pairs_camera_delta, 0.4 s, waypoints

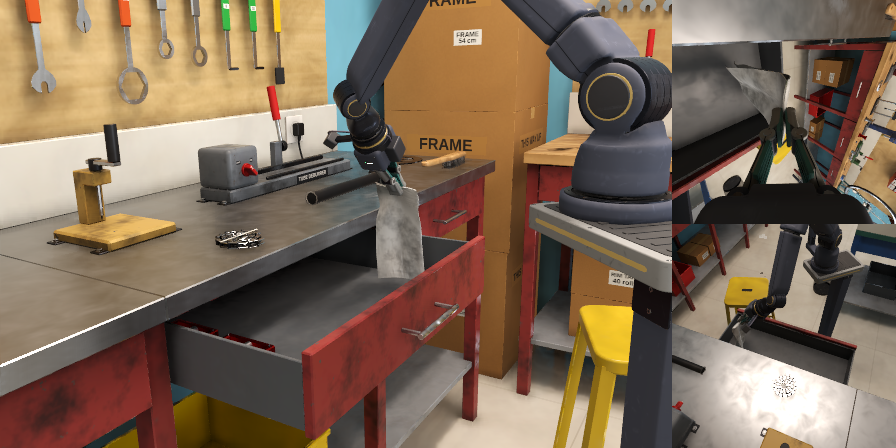R 114 -72 1169, 39 57 72, 39 -81 43, 3. Camera 438, -3 -97 -25

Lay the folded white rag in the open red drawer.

position x=-21 y=+56 z=-19 grip=-3
